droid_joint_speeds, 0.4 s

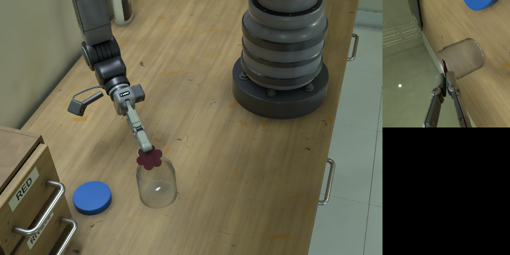R joints 12 67 115 78 64 -92, 351 103 88, -1 90 -43, 0 -43 -90, 1. Camera 529 719 713, -29 -67 -68, -90 44 -5

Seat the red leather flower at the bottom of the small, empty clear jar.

[-0.26, -0.39, 0.26, 0.18, -0.63, 0.15, 1.00]
